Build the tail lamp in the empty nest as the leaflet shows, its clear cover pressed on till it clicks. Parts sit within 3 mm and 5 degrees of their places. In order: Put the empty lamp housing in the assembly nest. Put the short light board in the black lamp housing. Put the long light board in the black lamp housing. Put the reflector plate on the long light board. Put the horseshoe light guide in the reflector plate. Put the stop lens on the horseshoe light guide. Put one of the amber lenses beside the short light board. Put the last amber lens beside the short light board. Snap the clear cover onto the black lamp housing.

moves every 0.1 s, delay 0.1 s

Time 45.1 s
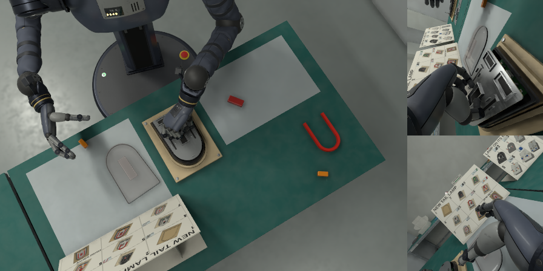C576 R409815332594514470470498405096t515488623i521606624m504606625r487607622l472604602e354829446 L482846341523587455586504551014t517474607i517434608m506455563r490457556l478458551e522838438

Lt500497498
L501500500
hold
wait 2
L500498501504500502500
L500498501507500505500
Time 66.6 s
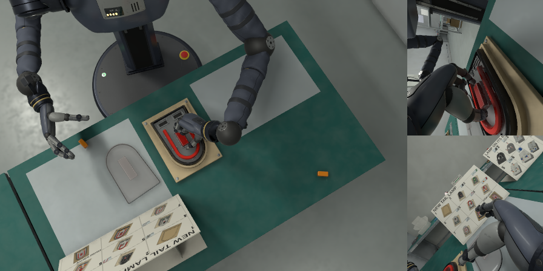C576 R407814332594514469469498405096t515488623i521606624m504606625r487607622l472604602e354830446 L483847341450581469552499415041t515492624i515415626m506456566r490459558l478460553e543815405

R467493485500507500500 L480487500500497501500t500495500i500503500m500500505r500501506l501501505
R461496483500508500500 L465492499500496501500i500504500
R459498483500508500500 L454497499500496500500i500504500
R459499482500508500500 L448499499499496500500t500496500i500504500
R460501482500508500500 L446500499499496501500i500504500
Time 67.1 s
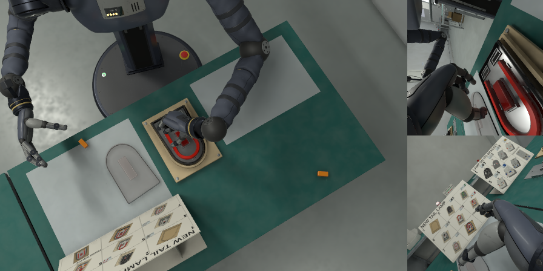C576 R387811323588514456455498411096t515488623i521606624m504606625r487607622l472604602e348829442 L466842341452581466557499418035t515488624i515419626m506457574r490460566l479461559e535818401

R461503483500508500500 L446500500500496501500t500497500
R463504484500508500500 L447500500500496501500t500497500i500504500m500500499
R470506487500508500500 L447499499499496501500t501498500i500501500m500499500
R478507491500507500500 L447500499499496501500
R487506495500506500500 L447500499499496501500m500500501
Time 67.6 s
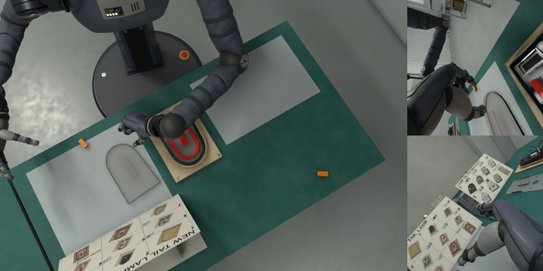C576 R368813313581514443443498418096t515488623i521606624m504606625r487607622l472604602e346829438 L436842340454580462563500423029t515484624i515423626m506456574r490460566l479461559e518822394

R493504498500504500500 L447501499500496501500
R497502499500502500500 L449505499500496501500
L451509499499496501500e472497491
L460513500499496501500e483493489
L471515500499496500500e492491489
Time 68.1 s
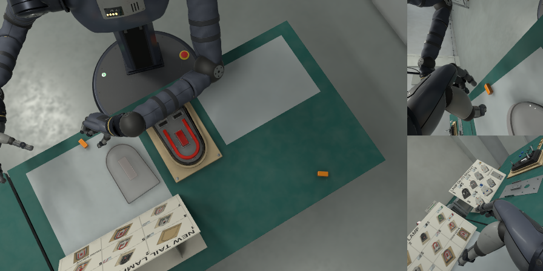C576 R364815312578514439439498421096t515488623i521606624m504606625r487607622l472604602e347829438 L410844339455579459568500427029t515483624i515423626m506457575r490460566l479461559e503821389

L483513500499497501500e497494493
L492508500500498501500e500497497
L498504500e501498499
hold
hold
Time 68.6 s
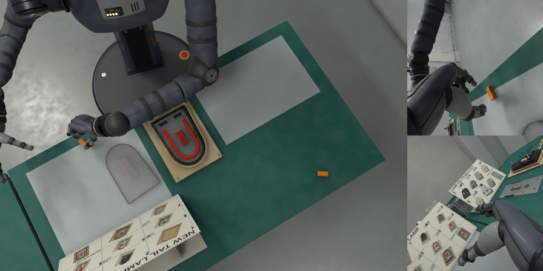C576 R365814312578514439439498421096t515488623i521606624m504606625r487607622l472604602e348829438 L400849339457579456572500431029t515483624i515423626m506457575r490460566l479461559e500818385

hold
L500505500500499500500
L500510500e504499499
L501513500e506496496
L501513499t500496500i500505500e506494495
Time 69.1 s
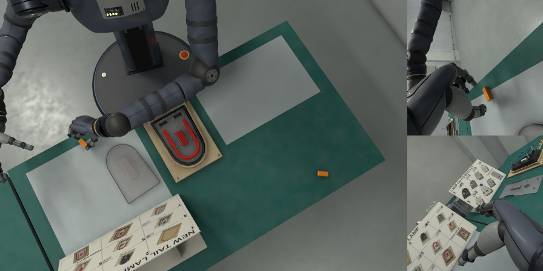C576 R365815312578514439439498421096t515488623i521606624m504606625r487607622l472604602e348830438 L400853339458579456573500431029t515483624i515423626m506457575r490460566l479461559e502818385

L501511500t500495500i500506500e504495496
L500507500i500506500e503496497
L500504500t500496500i500506500e503496497
L500502500t500496500i500506500e503495496
L500501500t500496500i500506500
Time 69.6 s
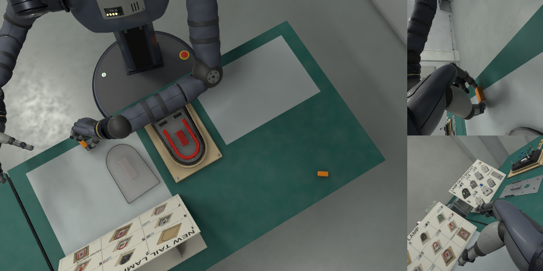C576 R365815312578514439439498421096t515488623i521606624m504606625r487607622l472604602e348829438 L401857339458579455573500431020t516478624i515430626m506457575r490460566l479461559e503816383

Lt500499500i500503499
Lt500495499i501507498m500500499r500500499
Lt500490498i501511497m500500497r500500497l500500497
Lt501488497i501512497l501500497
Lm500500497r500500497
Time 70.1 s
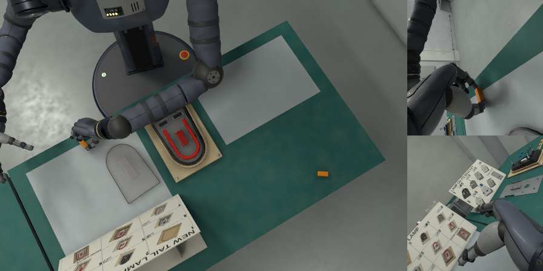C576 R365815312578514439439498421096t515488623i521606624m504606625r487607622l472604602e348829438 L401857339458579456573500431017t515477624i515433625m506456572r490460564l479461557e503815382

L500492500499499500500t502488497i502512497m500500497r500500497l501499498
L500478500m500500497l501499498
L504468501500496501500t501488498m500500497r500500497l500500498
L509465503500490502500m500500497r500499497l500500498
L518471506499485502500
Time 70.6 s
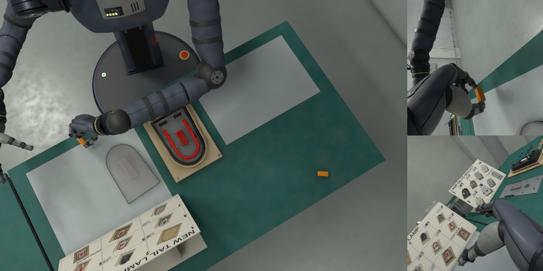C576 R364815312578514439439498421096t515488623i521606624m504606625r487607622l472604602e347829438 L402845339460578452578501437017t516477624i515433625m506456568r490460560l479460554e508812381

L527479508499483502500m500500497r500499497l500499498
L533488509499482503500
L535495509498482503500m500500497r500499498l500499498
L535500510498482502500
L535501510498482502500
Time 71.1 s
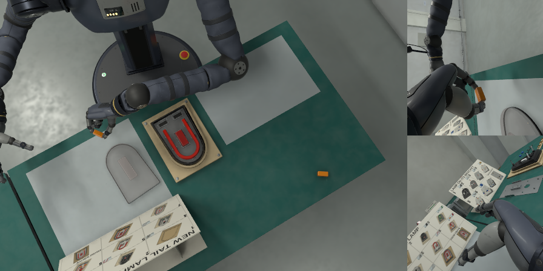C576 R365815312578514439439498421096t515488623i521606624m504606625r487607622l472604602e347829438 L421839343476575438594503467017t516477624i515433625m506456564r490459557l478459551e526818393

L535500510498482502500m500499499r500498499l500499499
L535500509498481502500
L535501509497481501500
L535501509497482501500
L535501509497482501500
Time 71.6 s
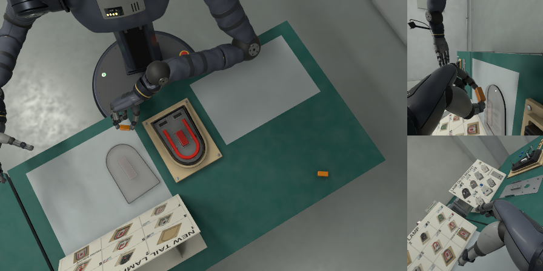C576 R365815312578514439439498421096t515488623i521606624m504606625r487607622l472604602e347829438 L441839348496571430600506501018t516477624i515433625m506455563r490457556l478458550e535826414

L535501509497481501500
L534502509497481500500
L533504508497482500500
L529507506497482500500
L522508505497482499500
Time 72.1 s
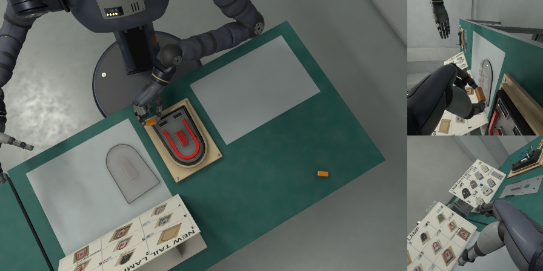C576 R365815312578514439439498421096t515488623i521606624m504606625r487607622l472604602e347829438 L460840353520568429593509535018t516477624i515433625m506455563r490457556l478458550e537830436

L514507504497484499500e481513529
L507506502498489499500e482510520
L503504501499494499500
L501501500499497500500
hold
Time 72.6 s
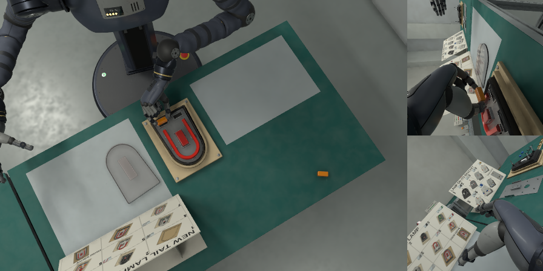C576 R365815312578514439439498421096t515488623i521606624m504606625r487607622l472604602e347829438 L466843354533565432585510551018t516477624i515433625m506455563r490457556l478458550e531834445

hold
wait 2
L499501500
L499501499
hold
hold
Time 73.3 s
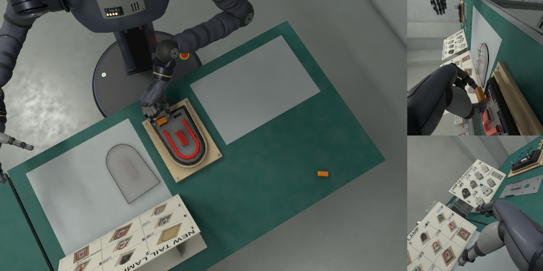C576 R365815312578514439439498421096t515488623i521606624m504606625r487607622l472604602e348829438 L465843354533565432585510551018t516477624i515433625m506455563r490457556l478458550e530834445

hold
L500504501
L500509501500499499500
L501510501
L500508501
L500506500
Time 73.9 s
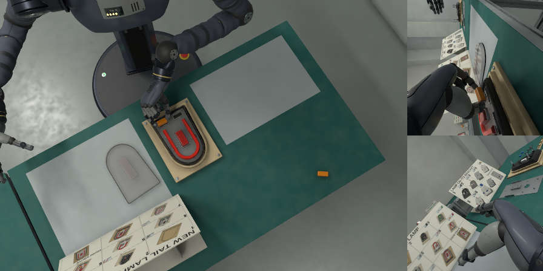C576 R365815312578514439439498421096t515488623i521606624m504606625r487607622l472604602e347829438 L465846354534565432585509552018t516477624i515433625m506455563r490457556l478458550e530834447

L500504500
L501502501
L501501502
L500500502501500500500
L500500502503500501500
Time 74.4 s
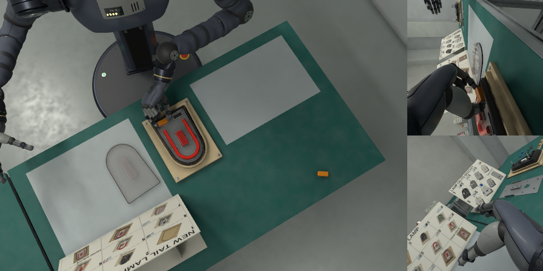C576 R365815312578514439439498421096t515488623i521606624m504606625r487607622l472604602e347829438 L466848355535565432585509552018t516477624i515433625m506455563r490457556l478458550e530834448

L501500500507500501500
L501500498510500501500t500491498i501509498
L501500497510500502500t500497499i500503499
L501500498508500503500t500501500i500499500
Lt500502500i500498500
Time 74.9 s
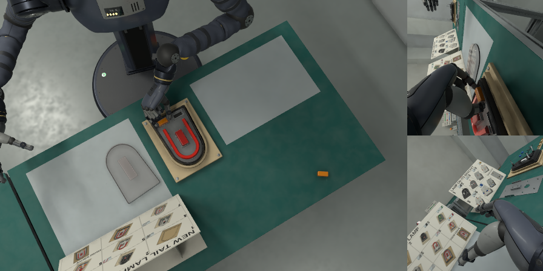C576 R365815312578514439439498421096t515488623i521606624m504606625r487607622l472604602e347829438 L466848355532575442585504553019t515478624i515432625m506455563r490457556l478458550e531834441

L500499500501500501500t500503500i500497500
Lt500503500i500497500
Lt500502500i500497500m500500501
Lt500499500m500501505r500501502l500501501
Ri499500500m500493500r500499500 Lt500499500i500498500m500501506r500503503l501503503
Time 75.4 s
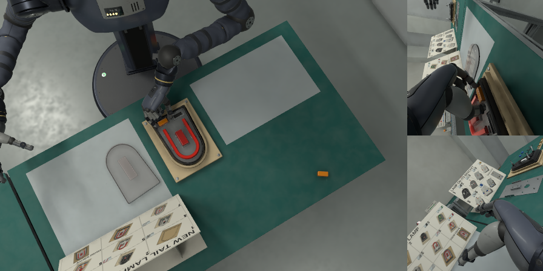C576 R365815312578514439439498421096t515488623i521606624m504606625r487607622l472604602e347829438 L466848355531577444585504553024t515481624i515429625m506455563r490457556l478458550e531834441

Ri497500500m500467494r500480501l501492504 Li500498500r500503503
Ri495500500m501444473r501448487l503463506 Li500498500r500502503
Ri495500500m502448457r502437457l507439486 Li500498500r500500502l500500501
Rm501471460r502457447l506445457 Li500497500l500500501
Rr502485460l505473453 Lr500499501
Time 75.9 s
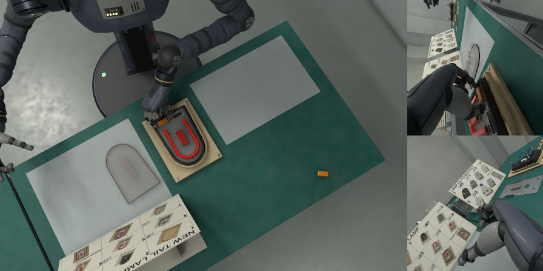C576 R365815312578514439439498421073t515488623i516605624m505547592r489545595l475552601e348829438 L466848355531577444585504553023t515480624i515428625m506456569r490460560l478461554e531834441

Rm501497491r501498486 Lr500499501l500499501
Rm501500494r500500498l500501491
Rr500500498 Li500497501l500499501
Rt500502501i500495502r500501496l500500499 Lt500502500i500496501m500500501r500500501l501500501
R502500500501498502500t500505501l500500499 L499495500t500501500i500495501m500500503r500500502l501501502
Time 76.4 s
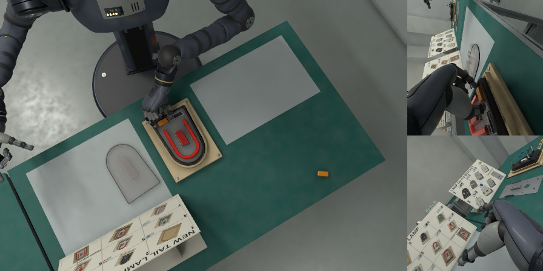C576 R365815312578514439439498421072t515488623i515605624m506544575r490540569l479539561e348829438 L466848355531577444585504553023t515480624i515427625m506456569r490459561l478460555e531834441

R505499500504496505500 L500489500m500500504l501501503
R511499499506494508500t500504501i500495501l500500499 L506486497501497500500i500498500r500500502
R516498499507492511500i499500500 L515486494501494500500t500497500i500504499m500500503r500501503l500500503
R520497500508491513500i500501500 L528490490501492500500t500495500i500507499
R521497500508490514500 L540495486501491500500i500506500
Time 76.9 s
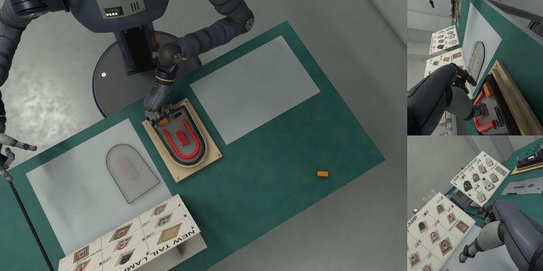C576 R370815312581531450448498415063t515493624i515600626m507544574r490540566l478539559e340827433 L470842353534577446581504558024t515480624i515425625m506457574r490459565l479461559e532833438

R522497499508490514500 L547499484501491500500t500496500i500504500
R521497499507490514500 L549500483501491500500t500499500i500501500
R521497499506490514500 L548500483501491500500t500495499i500505499m500500499r500500499l500500499
R522498500506490514500 L548500484501491500500t499500500i500501500m499500500r499500500l501500500
R522498500505491514500 L549500484500490500500t500496499i500505499m500500499l500500499
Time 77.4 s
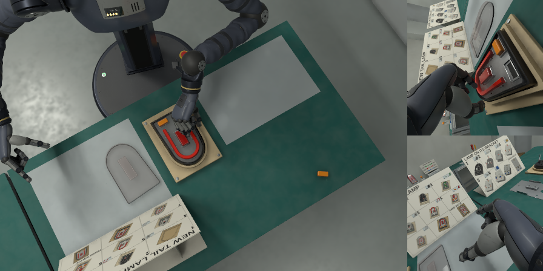C576 R381814313577555469464498407064t515493624i515601625m507544574r490540566l478539559e331822422 L494842345542578454571503570016t516475624i515430625m506457574r490460566l479461560e542827440

R522498500504491515500 L549500483500490500500t500501500i500499500m500500501r500500501l500500501
R523497500504490515500 L549500483501491500500t500496499i500504499m500500499r500500499l500500499
R523498499504490515500 L549500483501491500500t500501501i500499501m500500501r500500501l500500501
R522498499503490515500 L549499483501491500500t500497500i500504500m500500499r500500499l500500499
R522498500502490515500 L549499483500491501500t500503501i500498501m500500501r500500501l500500501
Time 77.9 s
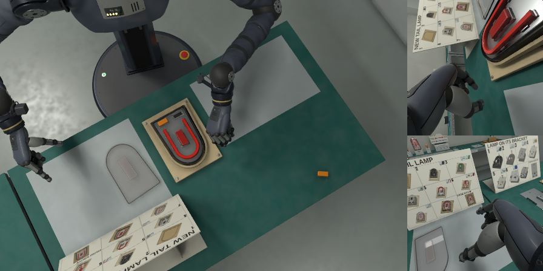C576 R394814314560579489484498401064t515493624i515601625m507544574r490540566l478539559e321810398 L524842336550579465556502583012t515472624i515433625m506457574r490460566l478461559e553818440

R523498501502491515500e502486460 L549500484500490501500
R523498501501491515500e509491460 L548500484501490500500
R523498500501490515500e514495461 L548500483501491500500
R523499500500490515500 L549499483500491500500
R523499501499490515500 L549499483500491500500
